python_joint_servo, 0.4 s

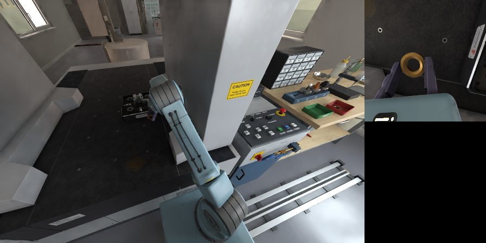R joints -19 48 -23 73 19 94 27, 644 165 123, -17 47 -87, 94 33 0, 45. Torso joints 494. Base. Camera 18 158 635, 68 -23 -70, -32 -95 0
arm.servo_j([-0.338, 0.831, -0.409, 1.273, 0.324, 1.641, 0.480])
arm.gripper.move(0.045)
torso.move(0.494)
base.move(0.000, 0.000, 0.000)

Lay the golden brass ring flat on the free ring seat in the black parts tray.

arm.servo_j([-0.329, 0.888, -0.493, 1.189, 0.490, 1.560, 0.733])
arm.gripper.move(0.036)
